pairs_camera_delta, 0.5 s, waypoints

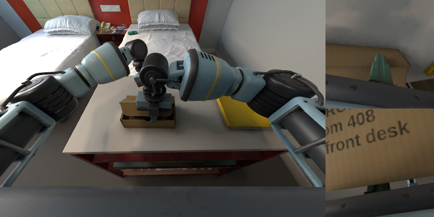R -34 42 441, -7 66 74, 100 7 3, 0. L -32 -70 548, 34 72 60, 94 -26 -22, 0. Base. Head 0 52. Camera 1273, 0 -62 -78

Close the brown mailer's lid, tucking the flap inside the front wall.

R: position x=+0 y=+3 z=+4 rotation rx=-0.4 ry=+0.1 rz=+0.0 grip=+1 | L: position x=-22 y=-24 z=-25 rotation rx=+2.8 ry=+2.0 rz=-1.5 | base forward=+0 left=+0 turn_left=+0.0 | head pan=+0.1 tilt=+0.0
